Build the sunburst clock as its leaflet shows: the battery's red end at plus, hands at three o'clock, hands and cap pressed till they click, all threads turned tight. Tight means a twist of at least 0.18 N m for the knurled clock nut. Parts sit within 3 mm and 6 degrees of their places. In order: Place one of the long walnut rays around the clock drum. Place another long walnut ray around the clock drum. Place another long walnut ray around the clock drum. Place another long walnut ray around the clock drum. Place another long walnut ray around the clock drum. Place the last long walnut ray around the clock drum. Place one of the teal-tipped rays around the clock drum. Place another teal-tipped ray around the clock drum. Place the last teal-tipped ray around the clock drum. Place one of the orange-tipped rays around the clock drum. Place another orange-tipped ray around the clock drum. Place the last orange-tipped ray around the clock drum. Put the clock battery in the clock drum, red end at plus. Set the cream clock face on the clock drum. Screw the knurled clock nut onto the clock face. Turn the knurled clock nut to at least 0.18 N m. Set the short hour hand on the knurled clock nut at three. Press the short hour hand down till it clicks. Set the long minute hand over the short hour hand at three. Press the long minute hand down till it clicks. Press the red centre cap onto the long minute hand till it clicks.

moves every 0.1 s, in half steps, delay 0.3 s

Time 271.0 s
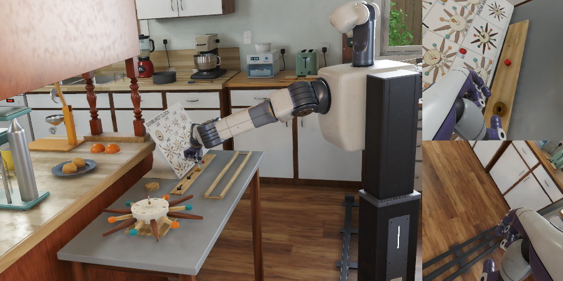C518 R658645773500600500471500596027t516518607i516576607m506544574r490541566l478539560e743585721 L470691758500600500538500408020t517477607i517429608m506456574r490460566l479461560e494622656

hold
hold
L498498500
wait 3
L498512500
L496522500
L498530500
L498528500
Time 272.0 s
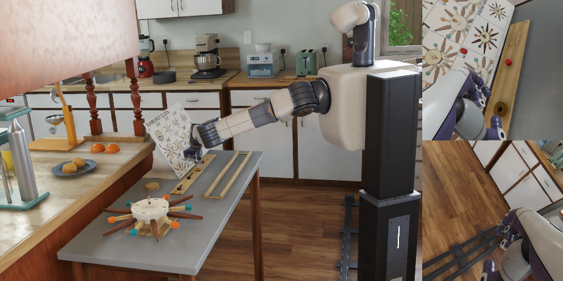C518 R658645773500600500471500596027t516518607i516576607m506544574r490541566l478539560e743585721 L469691758500600500538500408020t517477607i517429608m506456574r490460566l479461560e494622656

L500524500498500500500
L498518498
L500510500
hold
hold
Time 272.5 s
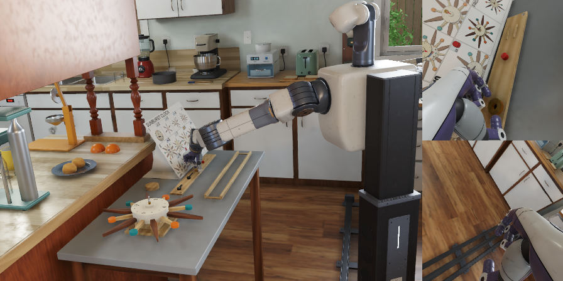C518 R657645773500600500471500596027t516518607i516576607m506544574r490541566l478539560e743585721 L469697757500600499538499408020t517477607i517429608m506456574r490460566l479461560e495625658

Lt501495500i501505500
hold
hold
Li500505501
Lt500502499i500501500
Lt499500499i500503499m500500498r500500498l500500498
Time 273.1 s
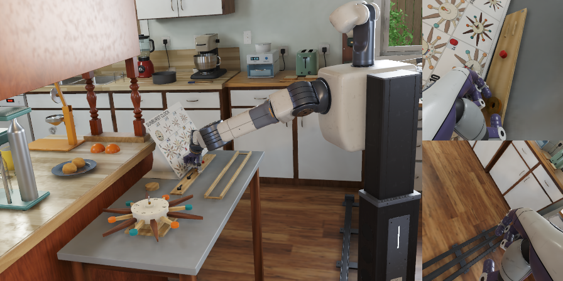C518 R658645773500600500471500596027t516518607i516576607m506544574r490541566l478539560e743585721 L469698757500600499538500408014t517473607i518433607m506456574r490460566l479461560e496625658

Lt500498498i501503498m500500497r500500497l501500497
Lm500500497
Lt501495499i501504499m500500497r500500497l501499497
Lm500500497r500500497
Li500505499m500500497l500500498
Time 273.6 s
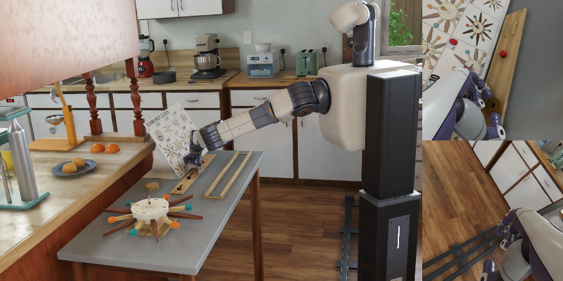C518 R657645773500600500471500596027t516518607i516576607m506544574r490541566l478539560e743585721 L469698757500600499538499408013t517473606i518435607m506456572r490460563l479461557e496625658

Lm500500497r500500497l500500498
L500492500m500500497l500500498
L500476500
L500458500m500500497r500499498l500499498
L500444500
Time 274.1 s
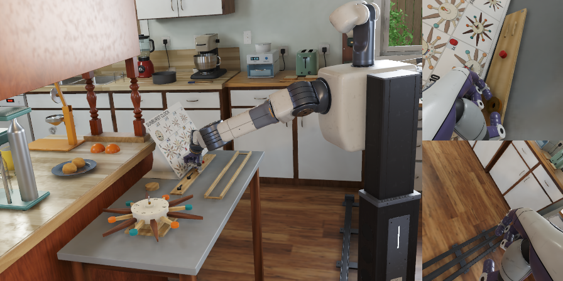C518 R658645773500600500471500596027t516518607i516576607m506544574r490541566l478539560e743585721 L469697757500600499538499408012t518472606i517435608m506456567r490460559l479460553e495625658

L498424498
L500398498m500499498r500499499l500499499
L495384486500494500500t500498499i501504498e476448471
L490388467500486500500m500500501r499499500l500500501
L482410437500474500500r499500501
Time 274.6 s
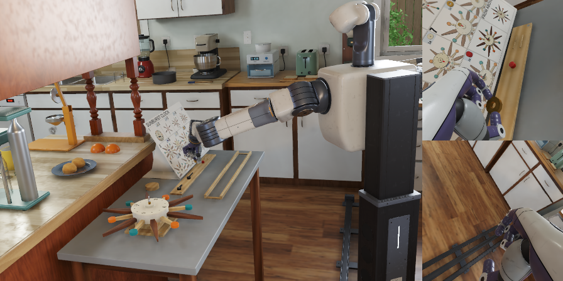C518 R657645773500600500471500596027t516518607i516576607m506544574r490541566l478539560e743585721 L469678757500600500539500408012t518472606i517435608m506456564r490458557l478459551e492619654

L474444407500464498500
L465470388500456498500t500497499i501505498
L462490378500450498500m500499499r500499499l501499499
L464498378500450500500
L464502378498450500500m500499498r500499498l500499499
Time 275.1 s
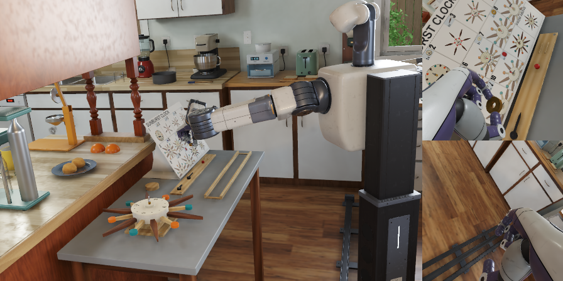C518 R658645773500600500471500596027t516518607i516576607m506544574r490541566l478539560e743585721 L464661739500600500560500420012t518472606i518435608m506456565r490458558l478459553e486607637

L464502378498448498500l500500499
L462502376498448498500
L462500376500450500500
L462500374500448500500
L464500376500448500500e519450449
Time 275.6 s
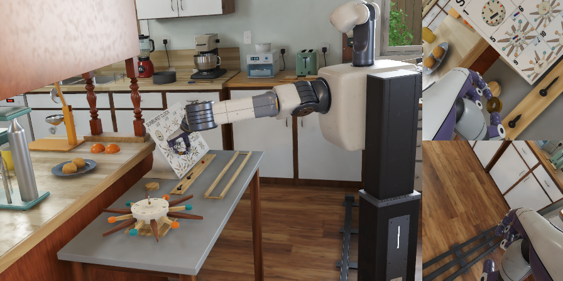C518 R658645773500600500471500596027t516518607i516576607m506544574r490541566l478539560e743585721 L454661704500600500591500459013t518472607i518435608m506455563r490457556l478458551e487593615

L464500378498450498500
L462500376498448498500
L462502374498448500500
L464502378500450500500
L464500376500448500500
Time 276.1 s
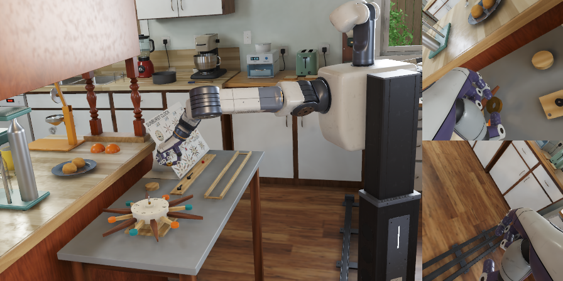C518 R658645773500600500471500596027t516518607i516576607m506544574r490541566l478539560e743585721 L445661675501600500600499500013t518472607i518435608m506455563r490457556l478458551e492579602

L462498376500448500500
L462500378498450500500
L467508394498456500500
L477520417498466500500
L485532449500478500500
